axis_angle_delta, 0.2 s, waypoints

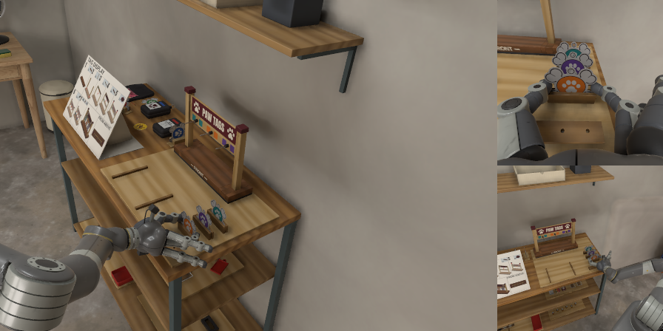R 607 -332 59, 86 -43 -29, -44 -90 1, 71, tips 0 -65 176, 30 126 155, 0 30 178, -30 122 159. Base. Camera -145 -842 937, 75 34 -57, 47 -88 10

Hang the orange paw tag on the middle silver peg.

position: 0.0 0.0 0.0; rotation: 0.42 -0.14 0.90 0.7; gripper: 6.4; thumb: 0.0 0.3 0.0; index: 0.0 0.0 0.1; middle: 0.0 -0.3 0.0; ring: 0.0 0.3 -0.3
base: -0.1 0.0 0.0
